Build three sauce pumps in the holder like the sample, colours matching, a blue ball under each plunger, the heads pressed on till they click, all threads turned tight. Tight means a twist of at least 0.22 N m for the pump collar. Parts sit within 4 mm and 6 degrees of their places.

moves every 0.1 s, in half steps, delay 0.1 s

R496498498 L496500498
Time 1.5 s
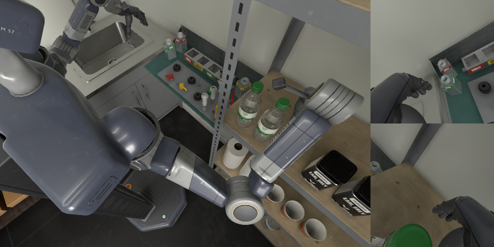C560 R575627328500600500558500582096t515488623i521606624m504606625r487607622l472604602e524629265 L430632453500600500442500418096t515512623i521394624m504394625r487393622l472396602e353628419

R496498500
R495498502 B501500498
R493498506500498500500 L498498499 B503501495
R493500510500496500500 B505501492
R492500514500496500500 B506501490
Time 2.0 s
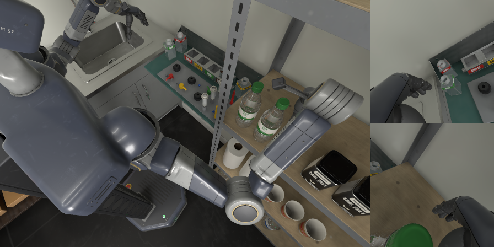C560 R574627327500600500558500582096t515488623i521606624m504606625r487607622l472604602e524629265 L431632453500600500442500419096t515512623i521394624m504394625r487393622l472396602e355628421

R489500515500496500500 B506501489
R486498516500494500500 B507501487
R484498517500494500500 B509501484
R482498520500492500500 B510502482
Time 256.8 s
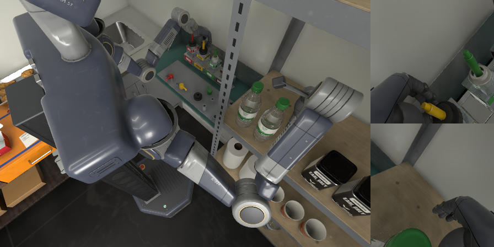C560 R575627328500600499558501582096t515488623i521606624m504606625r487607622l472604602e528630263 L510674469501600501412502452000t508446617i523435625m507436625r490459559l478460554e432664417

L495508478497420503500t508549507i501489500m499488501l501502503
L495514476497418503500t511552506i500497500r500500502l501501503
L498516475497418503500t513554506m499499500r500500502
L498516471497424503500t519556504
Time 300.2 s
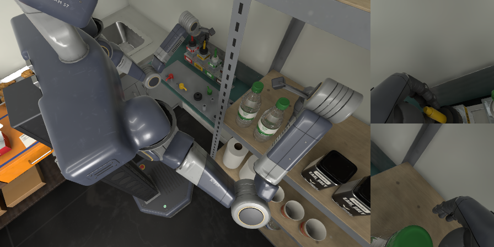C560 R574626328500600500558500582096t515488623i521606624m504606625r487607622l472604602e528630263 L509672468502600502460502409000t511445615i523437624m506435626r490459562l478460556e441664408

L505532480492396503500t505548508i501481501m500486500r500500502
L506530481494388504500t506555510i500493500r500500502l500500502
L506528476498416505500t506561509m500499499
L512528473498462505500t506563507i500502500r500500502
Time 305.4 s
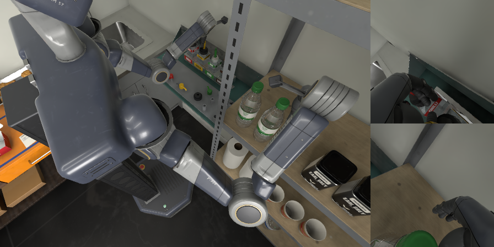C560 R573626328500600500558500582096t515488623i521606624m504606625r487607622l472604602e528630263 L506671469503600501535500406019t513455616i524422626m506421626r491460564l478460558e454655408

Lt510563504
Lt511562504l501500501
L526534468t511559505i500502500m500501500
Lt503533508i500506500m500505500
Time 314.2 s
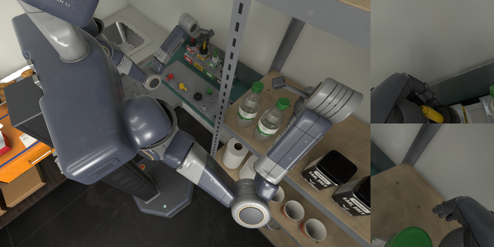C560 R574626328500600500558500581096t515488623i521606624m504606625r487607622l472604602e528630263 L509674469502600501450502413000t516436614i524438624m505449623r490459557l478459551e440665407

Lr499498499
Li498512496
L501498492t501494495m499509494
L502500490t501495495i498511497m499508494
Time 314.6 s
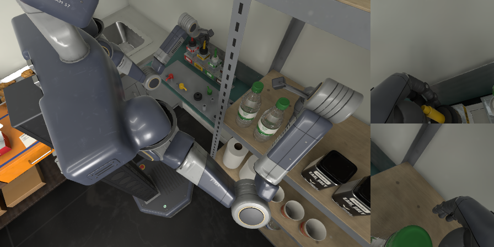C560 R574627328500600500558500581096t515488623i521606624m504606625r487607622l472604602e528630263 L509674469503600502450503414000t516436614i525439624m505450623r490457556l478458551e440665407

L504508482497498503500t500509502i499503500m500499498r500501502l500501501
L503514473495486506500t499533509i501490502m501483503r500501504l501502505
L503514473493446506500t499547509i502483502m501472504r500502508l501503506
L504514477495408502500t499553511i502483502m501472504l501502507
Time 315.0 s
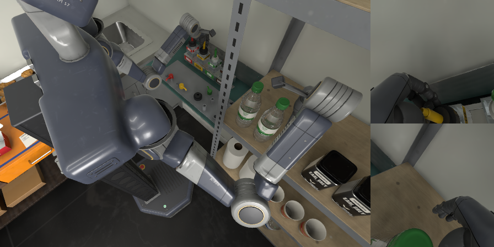C560 R574626329500600500558500582096t515488623i521606624m504606625r487607622l472604602e528630263 L508674468502600500467500405000t515440611i525431626m504438623r490459560l479460555e443663406

L506516476498390504500t501560511i499490501m501483502r500500504
L507518470499398506500t503563509i498497499m502495500r500500502l500500502
L513520466499440506500t503566508r500500502l500500501
L519526467497480507500t505563507
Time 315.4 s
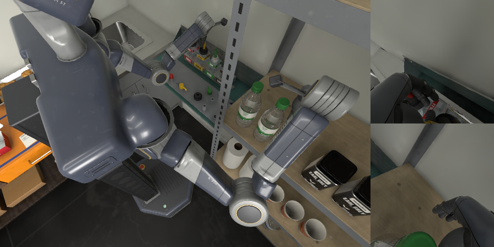C560 R573626329500600500558500582096t515488623i521606624m504606625r487607622l472604602e528630263 L506672469503600501533500406018t512455614i524422626m506421625r490459565l478461559e454656407

Lt508561506
L522534470t511561505i499501499
Lt508544509i499507499m500504500
L523534469495504506500t504531509i500506500
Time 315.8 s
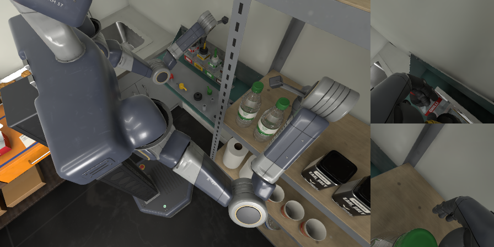C560 R573626328500600500558500582096t515488623i521606624m504606625r487607622l472604602e528630263 L506671469503600502535500406018t512455616i524424625m506422625r490459566l478461560e455655407

Lt503527508i500505500m500504500
L522534475496504505500t503524509i500505500m500504500
L518530480498508505500t504524511i500506500m500504500
L515528482498522504500t504523512m500504500
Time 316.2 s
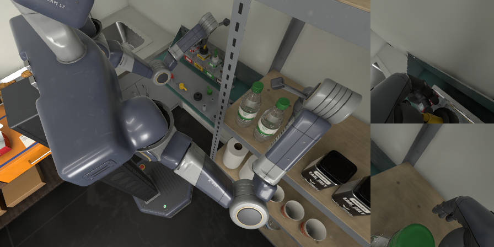C560 R574626327500600500558500581096t515488623i521606624m504606625r487607622l472604602e528630263 L508672467502600501531500405000t511445612i524431625m506428625r490459566l478461560e455656406

L514526484497534503500t504523512i500505500m500504500
L513526486496538505500t504522512i500505500m500504500
L511526485497538503500t505521512i500503500m500504500
L511528485497540503500t506520511i500501499m500504500
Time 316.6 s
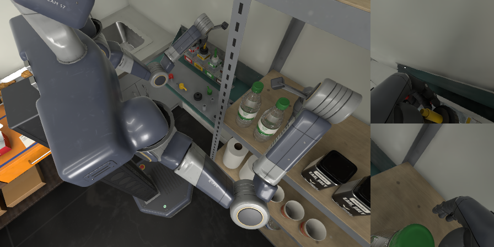C560 R574626327500600500558500581096t515488623i521606624m504606625r487607622l472604602e528630263 L508672467502600501506501400000t509443614i524434626m506433625r490459566l478461560e450659405

L508528486497540503500t506519511m500504500
L508528486497540503500t507518510m501504500
L508528486497540503500t507517510i500501500m501505500
L508526486497540503500t508515509i499500500m500505500
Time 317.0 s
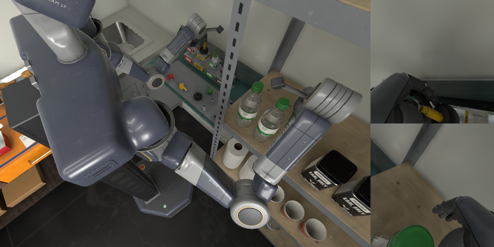C560 R574626328500600500558500581096t515488623i521606624m504606625r487607622l472604602e528630263 L508672467501600501478502403000t506443616i524432625m507436626r490459566l478461560e445662406

L507528485495540502500m500506500
L508528488495540502500i500502500m500502499
L508530488495536502500t510506504i499509498m500508496r500500499l501499499
L507530485495524502500t511494498i499515496m499514493r500500497l501500497
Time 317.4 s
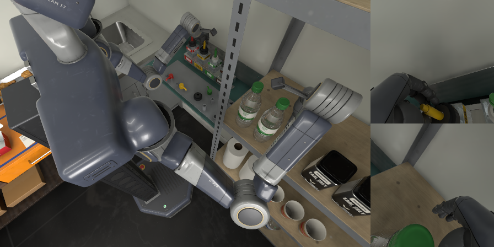C560 R574626327500600500558500581096t515488623i521606624m504606625r487607622l472604602e528630263 L508672467501600502453502412000t505445617i524431626m506437626r490459566l479461559e442664407

Lt512489494i498518494m499516492
L507530485t511495498i499514496m499512494r500500497l501500497
Lt510499501i499511497m499511495r500500497l501500497
L498496495500500500500t510499501i499510498
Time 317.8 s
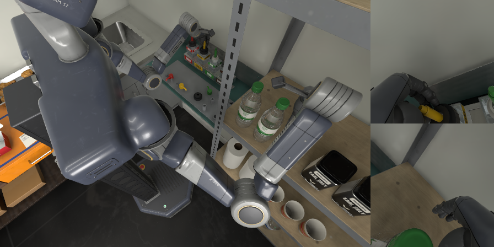C560 R574627328500600499558501582096t515488623i521606624m504606625r487607622l472604602e528630263 L509673468501600501449502414000t507442616i523435624m506437626r490459562l479461556e441664407

Lt510498500m500513494r500500497l500499498
Lt509495498i499509498m500513494r500499498
Lt508493497i499509497m499514494r500499498l500499499
Lt508493497l500499499
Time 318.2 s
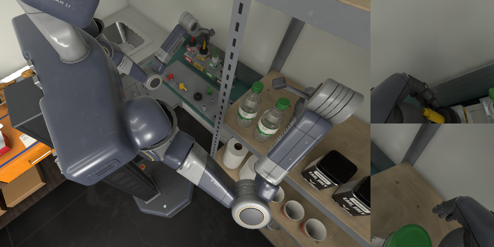C560 R574627328500600500558500581096t515488623i521606624m504606625r487607622l472604602e528630263 L509672468501600502450502414000t509443617i523438624m507438626r490459559l479460554e441664407

L498498499500500500500t508492496i499510496m499515493r500499498
Lt509490495i499510496m499515492l500499499
L497500497t508489495i499510497m499516492l500499499
Lt508491495i499508498m499514493r500499499
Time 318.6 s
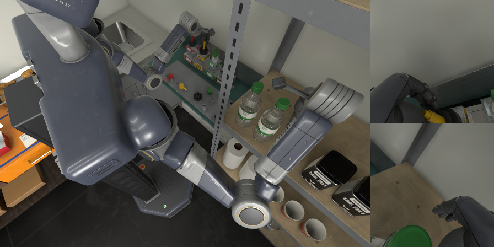C560 R575627328500600500558500581096t515488623i521606624m504606625r487607622l472604602e528630263 L509672468502600502450503414000t510444617i523441624m506439626r490458557l478459552e441664407

L498498499500500500500t507496498i500505499m499512495
Lt507497498m499511495
Lt507499499i500503499m499510496r500500501l501501501
Lt506503501i500501500m500507497r500501502
L497502497t505506502i500499500m500504498
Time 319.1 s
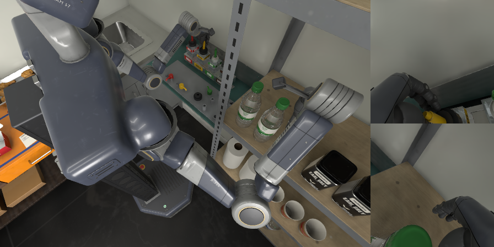C560 R574627328500600500558500581096t515488623i521606624m504606625r487607622l472604602e528630263 L509672469502600502450503414000t511446618i523441624m506440626r490457558l479459552e441664407

L499514487497498503500t504512504i500495501m500499499r500500502l500500502
L500526476494492504500t504527506i500488501m500489500r500502503l500500503
L500530476492454503500t504538507i500484501m500483500r500503504l500501503
L501528478492412503500t504544508i500486500m500485500r500503504
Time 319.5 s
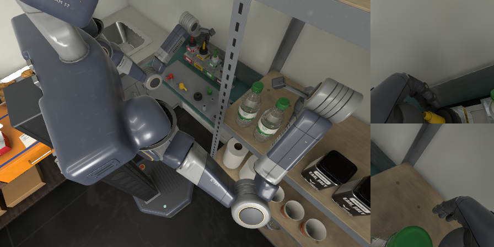C560 R574626328500600500558500582096t515488623i521606624m504606625r487607622l472604602e528630263 L509672468502600501457502410000t512444614i523433625m506434626r490459561l479460555e443663406

L504526477496392505500t505552510i500492500r500501503l500500502
L507524475498392505500t505557509l500500502
L512524468499430506500t504562508r500499501
L518524469499474506500t502564507r500499501l500500502
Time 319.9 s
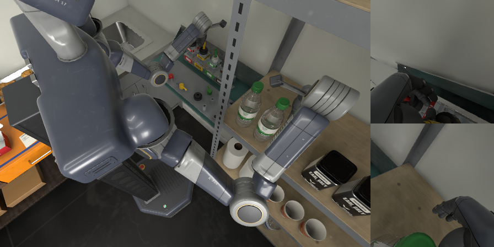C560 R573626329500600499558500582096t515488623i521606624m504606625r487607622l472604602e528630263 L506672470503600500530499405015t515452614i523423625m506421626r490461564l478460558e454656406

Lt505563506m500501499
Lt506563504r500499501l500500501
Lt506563502l501501501
Lt504564501
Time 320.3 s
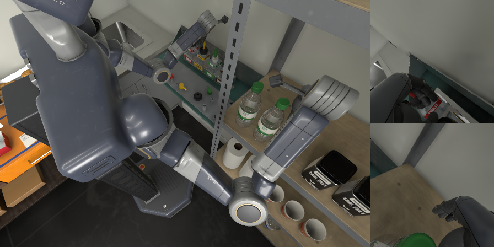C560 R573626329500600499558500582096t515488623i521606624m504606625r487607622l472604602e528630263 L506671471503600501536500407018t514455619i523423625m506422625r490460565l478460559e455655406

L523532460t502564501
Lt501563501
Lt499563500
Lt498562500
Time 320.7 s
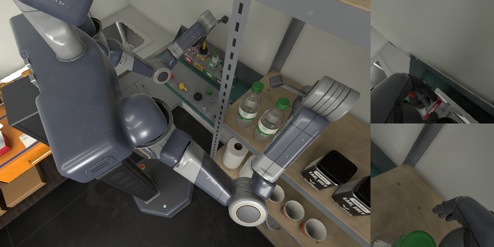C560 R573626329500600499558500582096t515488623i521606624m504606625r487607622l472604602e528630263 L506671471504600501535500406017t514455620i523423625m506422625r490460566l479461560e455655406

Lt497561500
Lt498560501
Lt499559501
Lt499558502
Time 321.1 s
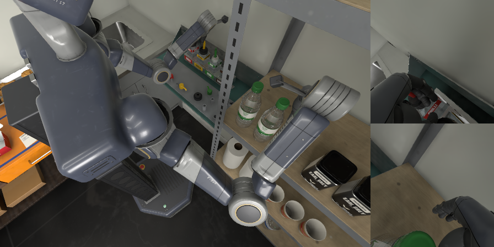C560 R573626329500600499558500582096t515488623i521606624m504606625r487607622l472604602e528630263 L507671471504600501535500406017t513455619i523423625m506422625r490460566l479461560e455655406

Lt499557502
Lt499556502
hold
Lt499556503
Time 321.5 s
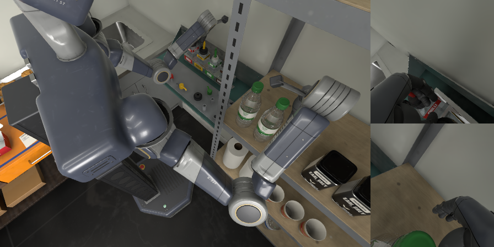C560 R573626329500600499558500582096t515488623i521606624m504606625r487607622l472604602e528630263 L507672470504600501535499406017t512454618i523423625m506422625r490460566l479461560e455655406

Lt500555503
hold
hold
hold
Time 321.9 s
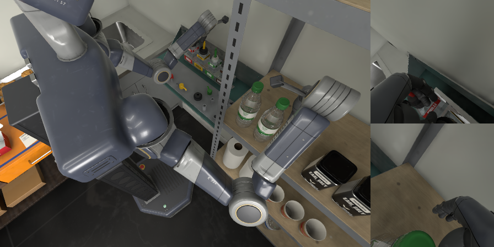C560 R573626329500600499558500582096t515488623i521606624m504606625r487607622l472604602e528630263 L507672470503600500535499406016t512453618i523423625m506422625r490460566l479461560e456655406

hold
Lt500556504
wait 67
L515526467t502523508i500508500m500508500
L511520472t502518507i500511500m500511500
L506516476t502516506i500511500m500512500
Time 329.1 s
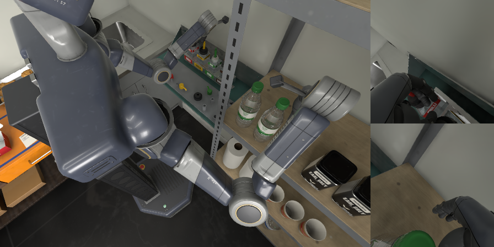C560 R574626328500600500558500581096t515488623i521606624m504606625r487607622l472604602e528630263 L507672470503600500535499406010t513452618i523426625m506426625r490460566l479461560e455655406

L507512484t502514506i500511500m500512500
L509510489t503513505i500501500m500501500
L504504495t503504503i500504498m500504498r500500498l500500498
L502502496t504494498i499510496m499509495r500500497l500500497
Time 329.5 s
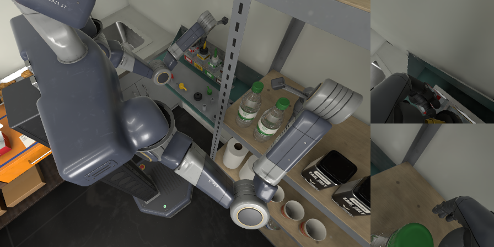C560 R574626327500600500558500581096t515488623i521606624m504606625r487607622l472604602e528630263 L506672469502600499534498406000t513449618i523436625m506436625r490460566l479461560e455656406

L501500498500498504500t505486493i498515495m499514494
L497498501r500500497l501500497
L495498502t503491495i499508498m500508497r500500497
L492498503t502498499i499504499m500504499l501499498
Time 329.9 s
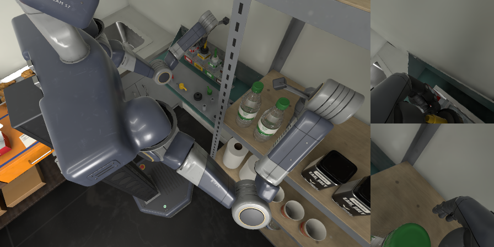C560 R575627327500600500558500581096t515488623i521606624m504606625r487607622l472604602e528630263 L507672469501600499534499406000t515447618i523442623m505442622r491460562l479461556e455655407

L492496503t502497499i499505499m500505499r499500497l500500498
L492490503500502500500t500519507i500499502m501499503r499500505l500500503
L492480503500504500500t500518506i501499502m501499502l500500504
L493472501500510500500r500500505l500500504
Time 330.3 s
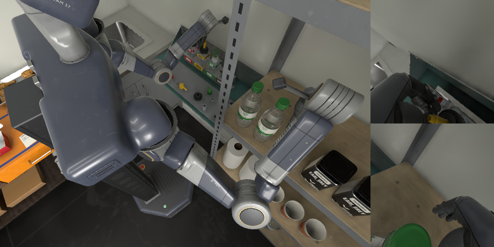C560 R575627327500600500558500581096t515488623i521606624m504606625r487607622l472604602e528630263 L505670470500600499533499406000t515454621i523442625m506442625r490460562l479461556e455655407

L496466498500516500500t500508502m500499500
L496460498500522500500t500504501r500500501l500500501
L498456499500526500500t500501500
L499458497500524500500
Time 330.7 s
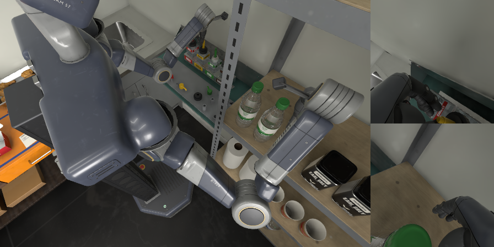C560 R575627327500600500558500581096t515488623i521606624m504606625r487607622l472604602e528630263 L505662470500600499520499402010t515466624i524441626m506441625r490460566l479461559e455654409

L502464496501522498500t500499500
L504472495501522498500
L505482494500518500500
L502490496500510500500
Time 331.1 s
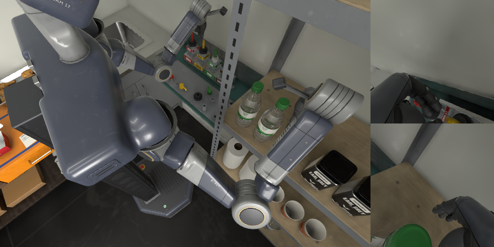C560 R575627327500600500558500581096t515488623i521606624m504606625r487607622l472604602e528630263 L506655469500600500503500400009t515465624i524441626m506441625r490460566l479461559e455654410

hold
hold
hold
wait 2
L499502497
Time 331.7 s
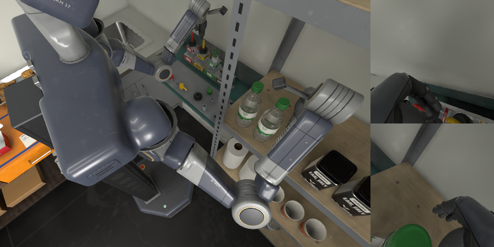C560 R575627327500600500558500581096t515488623i521606624m504606625r487607622l472604602e528630263 L507654468500600500500500400009t515465624i524441626m506441625r490460566l479461559e455653410

L502502495
hold
hold
hold
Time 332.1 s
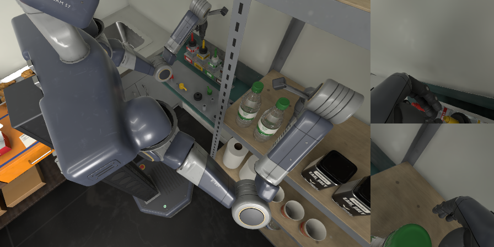C560 R575627327500600500558500581096t515488623i521606624m504606625r487607622l472604602e528630263 L507655467500600500500500400009t515465624i524441626m506441625r490460566l479461559e456653410

L498500499498502499500t500506500i500494500m500495500
L499500497498506499500t500514500i500486500m500486500
L501498498500508500500t500522500i500479500m500479500
L503498497500508500500i500483500m500483500
L504498495500508500500m500490500
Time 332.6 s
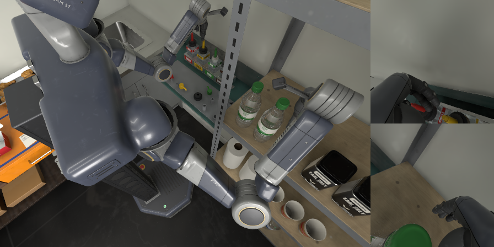C560 R575627327500600500558500581096t515488623i521606624m504606625r487607622l472604602e528630263 L508655467500600499496499400041t515481625i524425626m506425625r490460566l479461559e455654410

L502500496500508500500
L502500496500506500500
L499502497500504500500
L498510499500504500500
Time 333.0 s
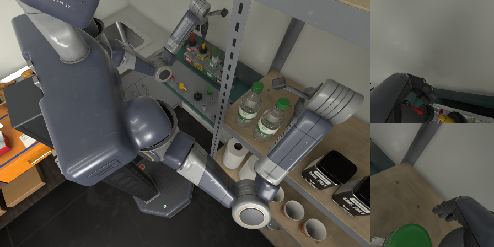C560 R575627327500600500558500581096t515488623i521606624m504606625r487607622l472604602e528630263 L509655466500600499491499400054t515488624i524419626m506419625r490460566l479461559e455654409

L497522501500504500500
L497530501501504498500
L496536500501506498500
L496538500500508500500
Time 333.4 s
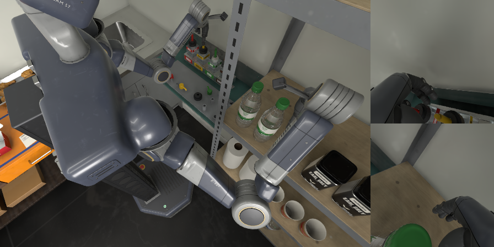C560 R575627327500600500558500581096t515488623i521606624m504606625r487607622l472604602e528630263 L510660466500600500488500401054t515488624i524419626m506419625r490460566l479461559e452657408

L496540500500508500500
L496538500500508500500
L497532501500508500500
L497528501
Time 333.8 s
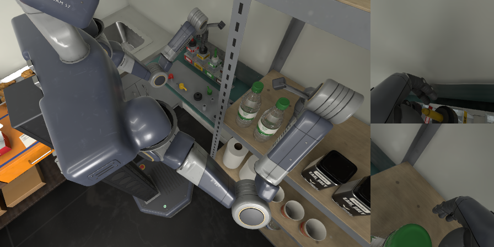C560 R575627327500600500558500581096t515488623i521606624m504606625r487607622l472604602e528630263 L509669466500600500481499402054t515488624i524419626m506419625r490460566l479461559e448661406

L497524501500504500500
L496520498
L496518498501502498500
hold
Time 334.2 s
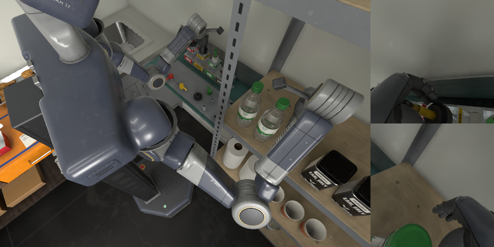C560 R575627327500600500558500581096t515488623i521606624m504606625r487607622l472604602e528630263 L509674466500600500479500402054t515488624i524419626m506419625r490460566l479461559e445663405

L497502501
hold
hold
hold
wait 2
